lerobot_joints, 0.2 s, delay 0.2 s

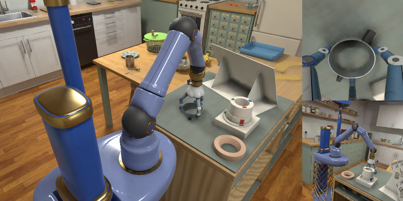R joints -5 39 9 101 -9 41 82, 530 96 32, 1 -1 -100, 45 -89 1, 108, tips 0 -65 147, 54 31 147, -52 29 147. Torso joints 526. Base. Camera -309 -431 716, 59 60 -55, 71 -71 -1
{"j1.pos": -5.4, "j2.pos": 39.2, "j3.pos": 8.6, "j4.pos": 100.6, "j5.pos": -9.2, "j6.pos": 40.5, "j7.pos": 82.0, "grip.pos": 76, "thumb_x.pos": 0.0, "thumb_y.pos": -65.3, "thumb_z.pos": 147.0, "index_x.pos": 53.6, "index_y.pos": 30.6, "index_z.pos": 146.5, "middle_x.pos": -51.9, "middle_y.pos": 29.2, "middle_z.pos": 146.7, "t1.pos": 526.4, "forward.pos": 0.0, "left.pos": 0.0, "turn_left.pos": 0.0}

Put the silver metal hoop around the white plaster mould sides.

{"j1.pos": -2.6, "j2.pos": 33.4, "j3.pos": 9.3, "j4.pos": 98.2, "j5.pos": -7.5, "j6.pos": 48.7, "j7.pos": 78.2, "grip.pos": 66, "thumb_x.pos": 0.0, "thumb_y.pos": -54.0, "thumb_z.pos": 147.9, "index_x.pos": 37.5, "index_y.pos": 21.3, "index_z.pos": 146.4, "middle_x.pos": -36.8, "middle_y.pos": 21.0, "middle_z.pos": 146.7, "t1.pos": 526.6, "forward.pos": 0.0, "left.pos": -0.1, "turn_left.pos": 0.0}
